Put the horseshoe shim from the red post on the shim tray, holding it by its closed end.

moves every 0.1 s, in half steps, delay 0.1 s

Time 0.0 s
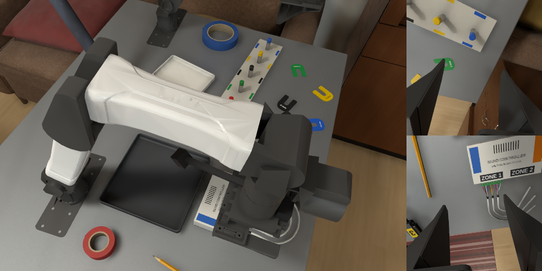C557 R512640299500600500527500596075 L552639442500600500527500596075

hold
R500500517500490500500
R502502543500474500500
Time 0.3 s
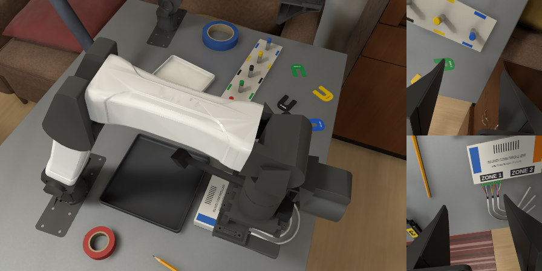C557 R512640299500600500527500596075 L552639442500600500527500596075

R504502573500462500500
R505500595500456500500
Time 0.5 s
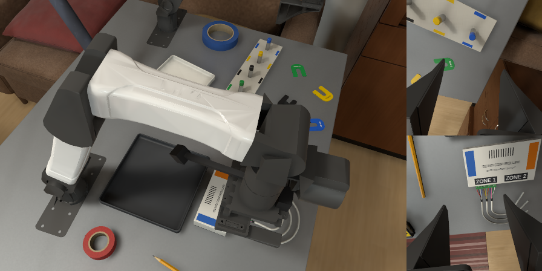C557 R512640304500600501518499598075 L552639442500600500527500596075

R506498613498454499500
R506500620498454499500
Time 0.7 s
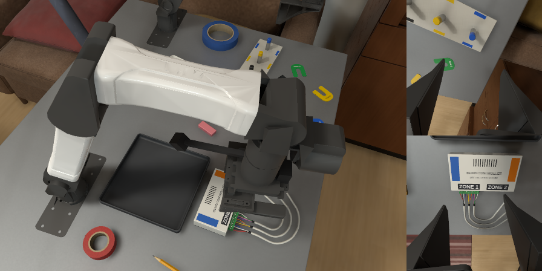C557 R513640314500600501503499600075 L552639442500600500527500596075

R504502623500456500500
R505506624499456502500
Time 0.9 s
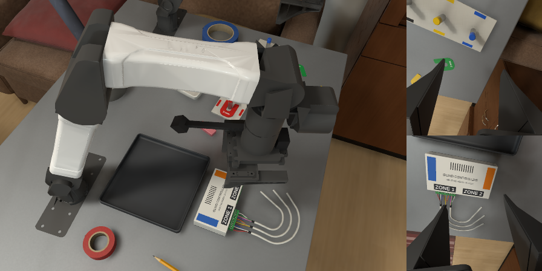C557 R513640325501600501489499599075 L552639442500600500527500596075

R507508625497454501500
R507508625497454501500
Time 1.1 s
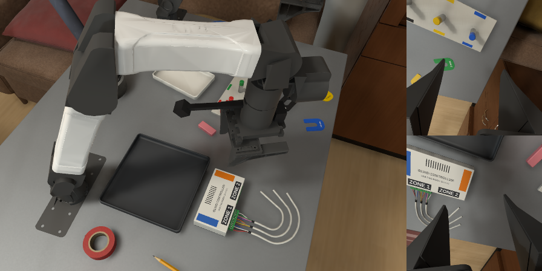C557 R514641337500600501474499597075 L552639442500600500527500596075

R507514628500454500500
R506522627500454500500
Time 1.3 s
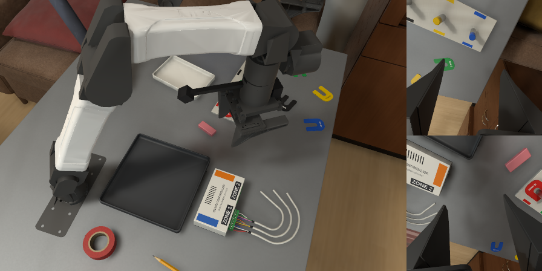C557 R515642349500600500460500592075 L552639442500600500527500596075

R504530619499454502500
R502534608499454502500
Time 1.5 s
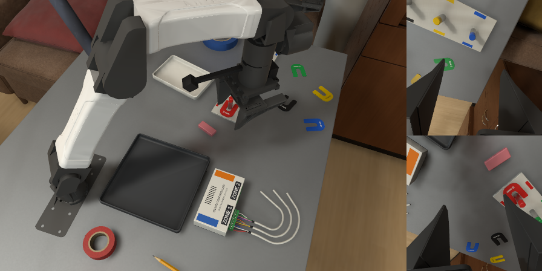C557 R516643358501600501450500587075 L552639442500600500527500596075

R501534588499456502500
R500530568498456499500
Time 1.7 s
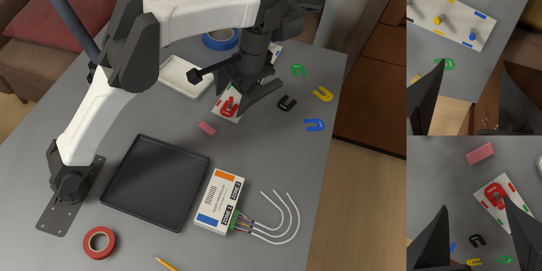C557 R516647371500600501435499576075 L552639442500600500527500596075

R501522544498464499500
R500512522
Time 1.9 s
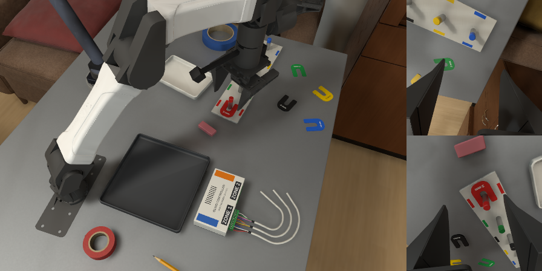C557 R516650377500600500425500567075 L552639442500600500527500596075

hold
hold
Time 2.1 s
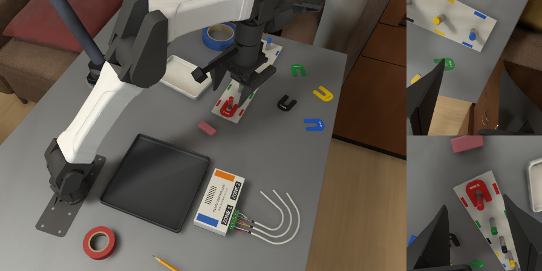C557 R516651379500600500422500563075 L552639442500600500527500596075

R501506498500496500486
R503526502500486500500
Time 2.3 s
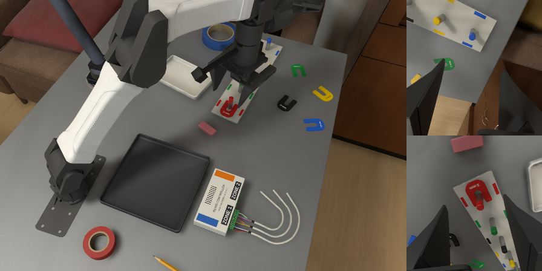C557 R516651379500600500422500562075 L552639442500600500527500596075

R506546506499474497475
R508554506501466496500
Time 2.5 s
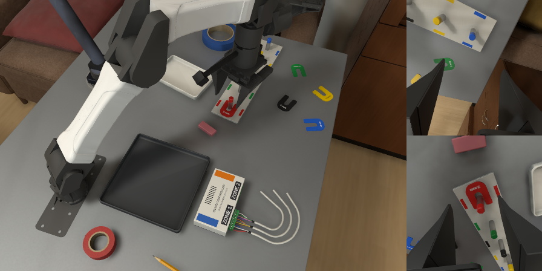C557 R516653379500600500419500559061 L552639442500600500527500596075

R506554506502466494500
R503544502502476497500
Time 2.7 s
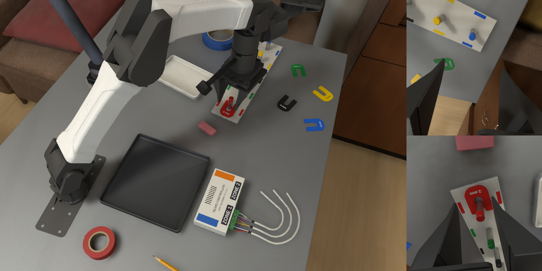C557 R517659380502600501413501549046 L552639442500600500527500596075

R502534501
hold
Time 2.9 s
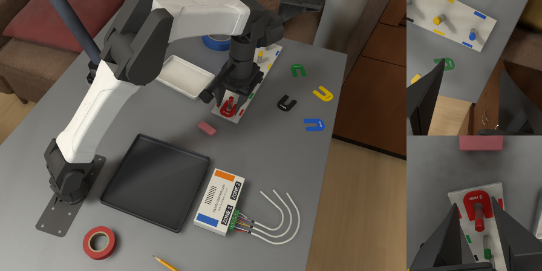C557 R517662380503600501410502544046 L552639442500600500527500596075

hold
R500502500
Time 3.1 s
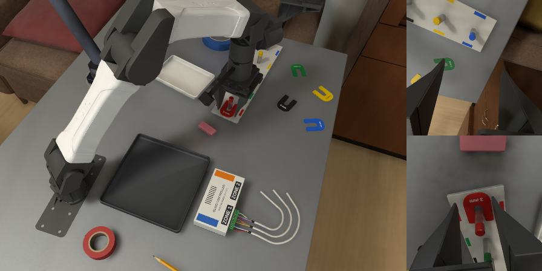C557 R517664380503600502409502542046 L552639442500600500527500596075

hold
R499502502
R499508504
R500514507
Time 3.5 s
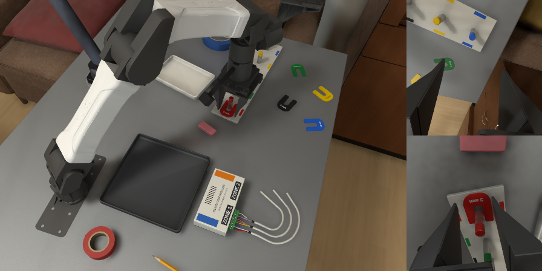C557 R517664380503600501409502542046 L552639442500600500527500596075

R500512507
hold
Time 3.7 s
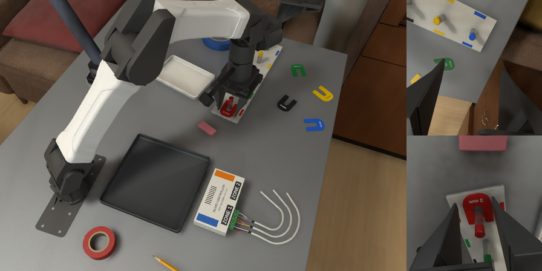C557 R517666380503600501409502542046 L552639442500600500527500596075

hold
R499502502501500498479
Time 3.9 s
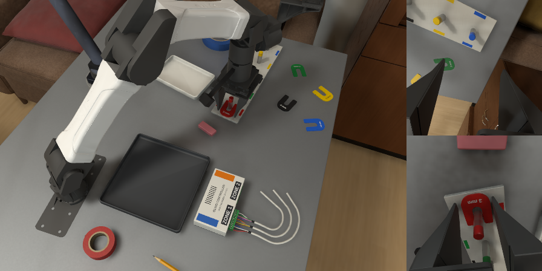C557 R517666381503600501409502542046 L552639442500600500527500596075

hold
hold
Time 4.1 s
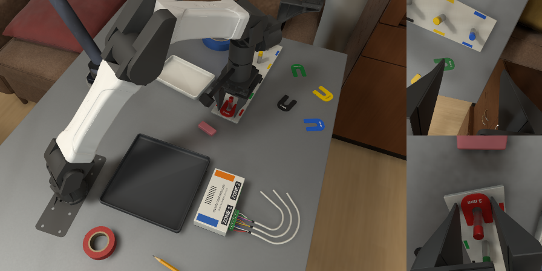C557 R517666381503600502409502542038 L552639442500600500527500596075

hold
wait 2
R496496492
